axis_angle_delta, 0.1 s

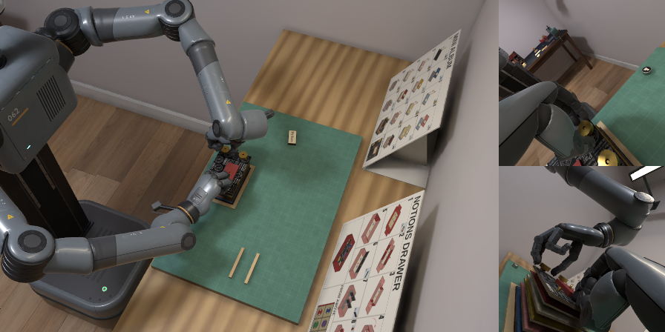R 570 110 90, 27 76 -59, 20 55 81, 0, tips 23 44 80, 23 37 118, 6 44 75, -13 41 66. L 530 213 96, 0 1 -100, 97 -24 0, 28, tips 17 -24 124, 26 -69 125, 6 -69 125, -13 -40 64. Base. Camera 921 -566 1205, -22 55 -81, 93 38 0

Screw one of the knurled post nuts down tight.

right position: 0.1 0.7 -0.2; rotation: 0.79 -0.05 -0.61 0.1; gripper: 0.0; thumb: 0.0 0.0 0.0; index: 0.1 1.1 0.6; middle: 0.0 0.0 0.0; ring: 0.0 0.0 0.0
left position: 0.1 0.3 -0.2; rotation: 0.01 -0.02 1.00 13.5; gripper: 2.9; thumb: 0.0 -0.1 0.0; index: 0.0 0.0 0.0; middle: 0.0 0.0 0.0; ring: 0.0 0.0 0.2
base: 0.0 0.0 0.0
